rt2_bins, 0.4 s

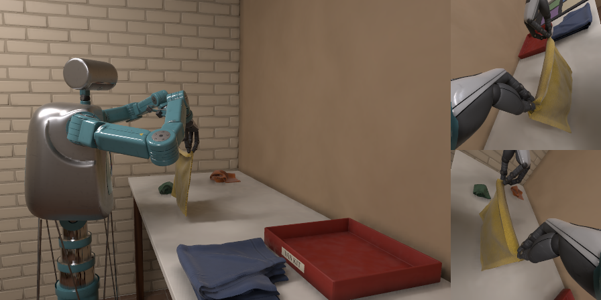R 452 -125 307, 0 0 -100, 72 70 0, 0, tips 15 40 125, 21 47 125, 4 53 125. L 452 117 314, 0 0 -100, -70 71 0, 0, tips 15 -36 125, 22 -50 126, 5 -49 125. Base. Camera 96 -1596 520, 32 94 -14, 95 -32 1

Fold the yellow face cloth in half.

0 133 127 102 128 128 128 255 128 128 128 128 128 128 128 128 128 133 128 103 129 129 128 255 128 128 128 128 128 128 128 128 128 128 128 128
